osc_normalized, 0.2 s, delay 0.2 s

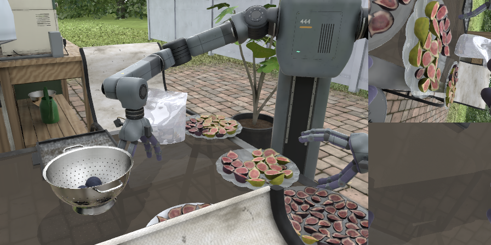R 609 -556 24, 0 0 -100, -96 28 0, 151, tips 22 -88 176, 22 87 176, -22 88 176, -22 -88 176. L 539 2 87, -18 -89 -43, -10 -42 90, 145, tips 22 82 176, 22 -82 176, -22 -81 176, -22 82 176. Camera 1460 -146 547, -89 -26 -37, -28 96 0

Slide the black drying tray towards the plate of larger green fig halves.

[0.069, -0.020, 0.000, 0.000, 0.000, 0.000, -1.00, 0.000, 0.000, 0.000, 0.000, 0.000, 0.000, 0.000, 0.000, 0.000, 0.000, 0.000, 0.000, 0.000, 0.000, 0.000, 0.000, 0.000, 0.000, -1.00, 0.000, 0.000, 0.000, 0.000, 0.000, 0.000, 0.000, 0.000, 0.000, 0.000, 0.000, 0.000]
